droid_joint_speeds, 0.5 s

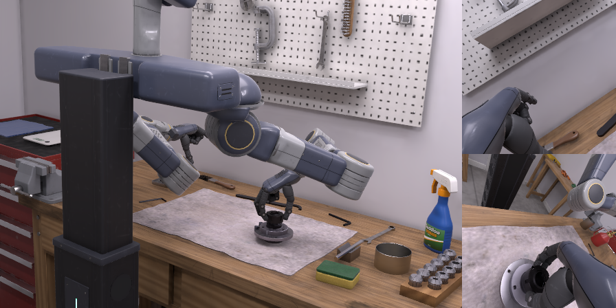R joints 36 69 -86 75 105 -91 -93, 433 -116 78, 0 0 -100, -66 75 -1, 43, tips 16 17 124, 24 74 125, 6 76 125, -10 42 57, -22 41 51. L joints -24 46 80 94 26 -79 -70, 601 299 161, 58 -22 -78, -79 10 -61, 69, tips 15 10 123, 15 -104 124, 6 -43 75, -10 -41 67, -21 -39 59. Torso joints 677. Base. Camera -932 -957 677, 78 57 -26, 60 -80 4

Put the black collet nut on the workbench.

[-0.25, 0.09, -0.04, -0.21, 0.02, -0.29, -0.57, 0.45, 0.003, -0.035, 0.004, 0.002, 0.019, 0.001, 0.000, 0.023, 0.003, 0.000, -0.002, 0.000, -0.001, -0.002, 0.002, -0.01, 0.00, 0.01, 0.01, 0.01, 0.00, 0.00, 0.28, 0.000, 0.000, 0.000, 0.000, 0.000, 0.000, 0.000, 0.000, 0.000, 0.000, 0.000, 0.000, 0.000, 0.000, 0.000, 0.001, 0.000, 0.000, 0.000]
